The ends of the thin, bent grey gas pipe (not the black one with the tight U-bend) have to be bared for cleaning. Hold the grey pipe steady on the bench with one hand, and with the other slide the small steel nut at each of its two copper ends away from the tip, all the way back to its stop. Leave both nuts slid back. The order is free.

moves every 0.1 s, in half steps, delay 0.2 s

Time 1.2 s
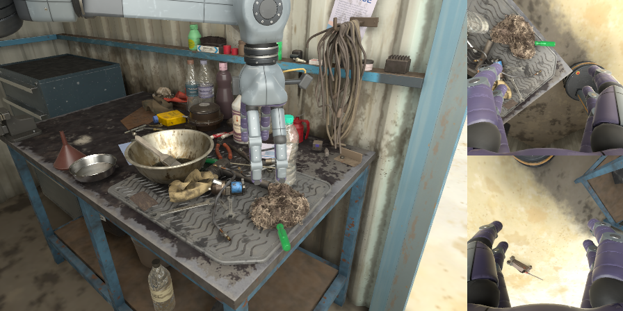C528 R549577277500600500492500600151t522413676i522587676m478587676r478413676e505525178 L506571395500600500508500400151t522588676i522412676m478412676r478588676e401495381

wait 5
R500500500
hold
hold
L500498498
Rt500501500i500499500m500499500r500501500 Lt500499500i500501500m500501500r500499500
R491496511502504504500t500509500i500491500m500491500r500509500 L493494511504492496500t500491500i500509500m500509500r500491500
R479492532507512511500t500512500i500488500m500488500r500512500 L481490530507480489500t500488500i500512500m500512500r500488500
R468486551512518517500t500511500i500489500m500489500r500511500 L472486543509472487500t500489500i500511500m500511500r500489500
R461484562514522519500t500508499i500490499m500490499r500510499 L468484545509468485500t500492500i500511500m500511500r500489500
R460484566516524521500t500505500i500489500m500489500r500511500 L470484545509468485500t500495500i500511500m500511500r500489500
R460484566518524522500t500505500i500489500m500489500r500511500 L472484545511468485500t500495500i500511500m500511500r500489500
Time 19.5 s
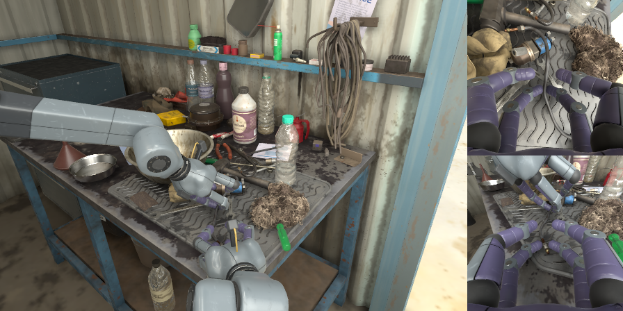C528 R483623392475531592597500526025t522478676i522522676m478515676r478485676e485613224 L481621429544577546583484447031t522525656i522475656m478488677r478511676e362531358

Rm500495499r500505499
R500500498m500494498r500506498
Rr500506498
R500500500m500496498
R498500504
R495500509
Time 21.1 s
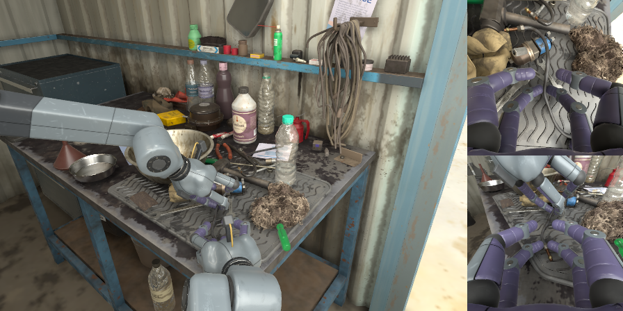C528 R481623395475531592597500526025t522478676i522522676m478513676r478487676e486608226 L481621429544577546583484447031t522525656i522475656m478488677r478511676e362531358

Lm500497500r500503500
Lm500496500r500503500
Lr500503499
Lm500497499r500503499
Lm500497499r500504500
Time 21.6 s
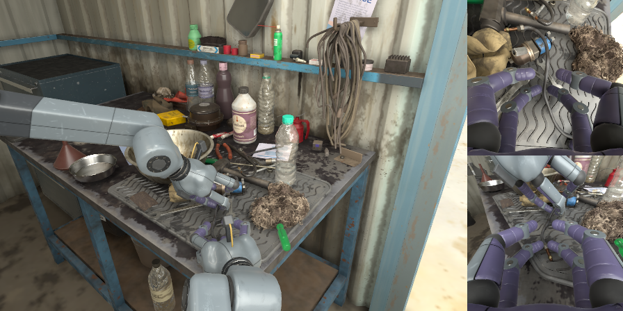C528 R481623395475531592597500526025t522478676i522522676m478513676r478487676e486608226 L481621429544577546583484447031t522525656i522475656m478484677r478515676e362531358

hold
hold
Rm500501500r500499500 L495484494
Rm500499500r500501500 L491468491500502500500r500501500
Rt500499500i500501500m500501500r500499500 L491460495501512506500
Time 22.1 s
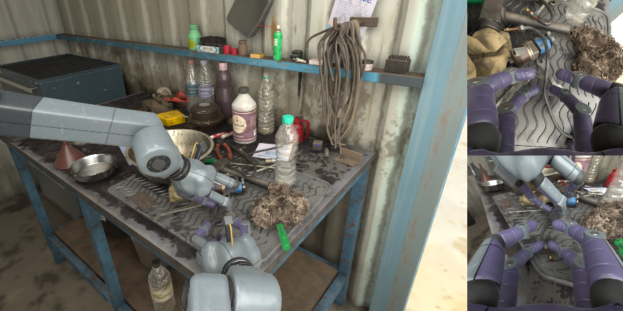C528 R481623395475531592597500526025t522478676i522522676m478513676r478487676e486608226 L481620428544577546583484447031t522525656i522475656m478481676r478518676e361530358

Rt500501500i500499500 L494462503501522512500
R500500502t500502500 L501470514499528514500
L506474522499530516500
R504500496500496500500i500499500 L510478527499532516500
R507502491500492500500 L511482529499532516500
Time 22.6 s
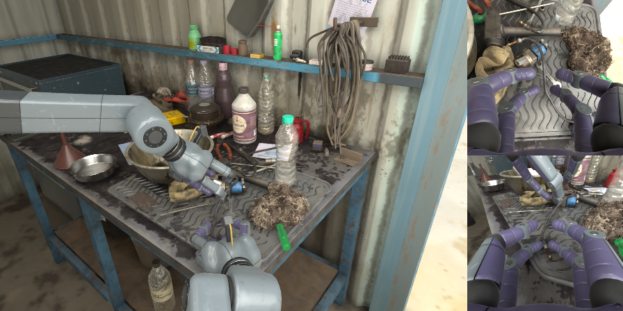C528 R481623395475531592597500526023t522479676i522521676m478514676r478486676e486608226 L480610430544582537572492431031t522525656i522475656m478481676r478519676e358536359

R511502489500490500500 L513484531501532514500
R511502489500488500500 L513486531501532514500
R509502489500490500500e502496502 L511488531501530516500
R507500489500490500500e504490502 L511490533501530516500
R505498493m500503500r500498500e502494502 L513494533501532516500
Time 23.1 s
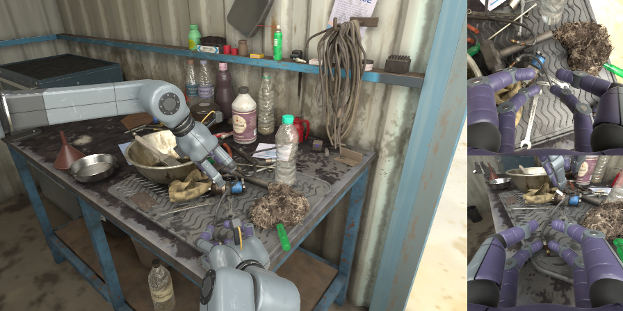C528 R483623392467531589594500534022t522480676i522521676m478515676r478486676e486608226 L483606438541588524548501412031t522525656i522475656m478481676r478519676e365544368

Rm500505500r500495500 L513498533501532516500
Rm500505500r500494500 L513502533501530516500
Rm500504500 L513502533501530516500
L513502533501530516500
R500500498 L513504533501530516500
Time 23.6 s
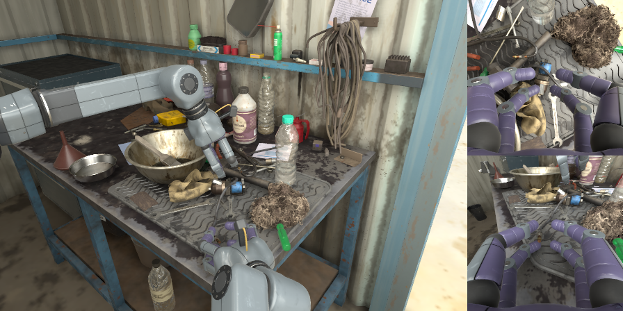C528 R484623392465531588593500537022t522480676i522521676m478519676r478480676e486608227 L487606447533594512518507402031t522525656i522475656m478481676r478519676e379551377

L511506533501532516500
L511508533501530516500
L511508529503528516500
L508510525503526514500e562552519
L504508518501518510500e543548510
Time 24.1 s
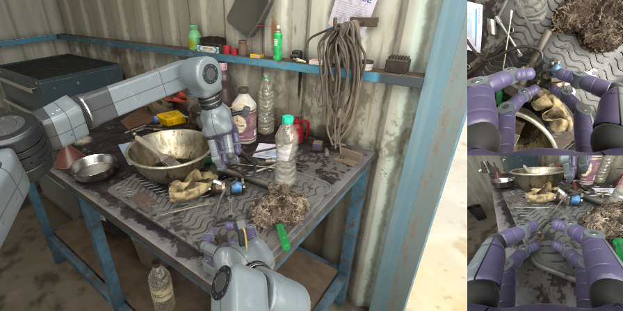C528 R484623391465531588593500537022t522480676i522521676m478521676r478480676e486608226 L489608455522597505490507401031t522525656i522475656m478481676r478519676e393558383

Le520522504
hold
hold
hold
hold
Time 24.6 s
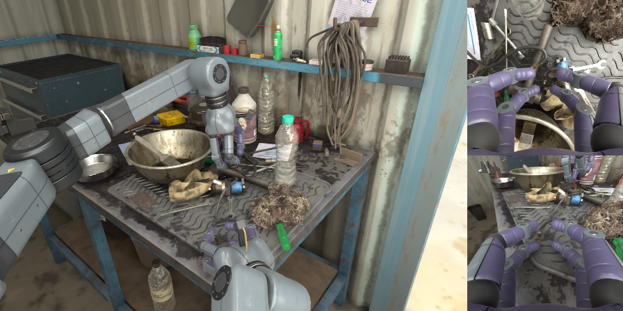C528 R484623391465531588593500537022t522480676i522521676m478521676r478480676e486608227 L490609458517599503479507403031t522525656i522475656m478481676r478519676e403566385

hold
hold
hold
L502500500
hold
hold
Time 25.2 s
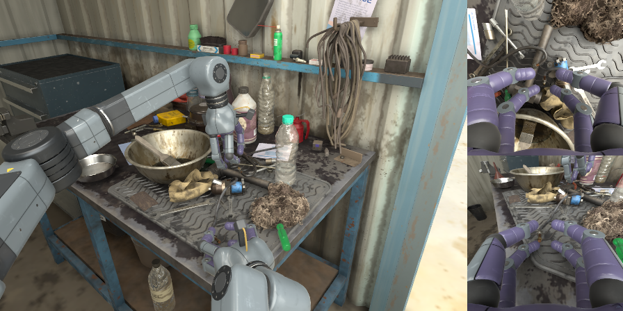C528 R484623391465531588593500537022t522480676i522521676m478521676r478480676e486608227 L490609458517599503479507403031t522525656i522475656m478481676r478519676e403566385

R494494501497504486500
R486488501493508470500
R482486502493508466500
R482488502495508466500
R484488501495510466500
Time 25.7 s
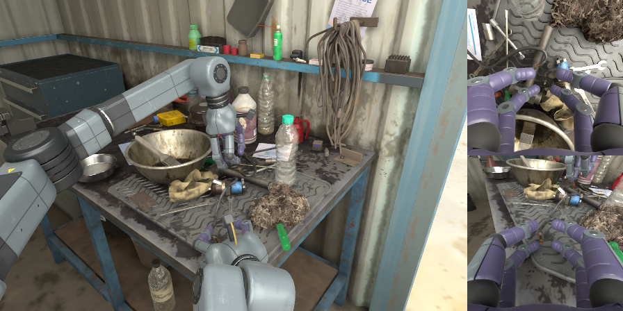C528 R482622392475540588593485533022t522480676i522521676m478521676r478479676e490600225 L490610458517599503479507403031t522525656i522475656m478481676r478519676e403567385

R482488502493510466500e505460508
R482488502493508466500e499470510
R482488502495508468500e495482514
R492494501498506480500
R498496500
